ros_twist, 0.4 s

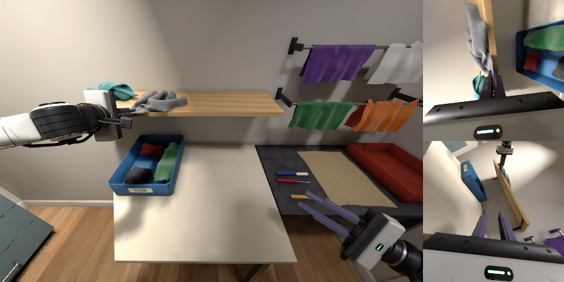R 377 -279 185, 68 74 0, 36 -34 87, 29. L 627 291 345, 92 4 -38, -38 -2 -93, 3. Base. Head 0 38. Camera 156 0 577, 79 0 -61, 0 -100 0

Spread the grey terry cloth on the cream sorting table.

right_twist: {linear: {x: 0.000, y: 0.000, z: 0.000}, angular: {x: 0.00, y: 0.00, z: 0.00}}
right_gripper: {position: 0.029}
left_twist: {linear: {x: -0.007, y: -0.013, z: 0.081}, angular: {x: 0.00, y: 0.18, z: -0.02}}
left_gripper: {position: 0.001}
cmd_vel: {linear: {x: 0.001, y: 0.000}, angular: {z: -0.002}}
head: {pan: 0.00, tilt: 0.00}
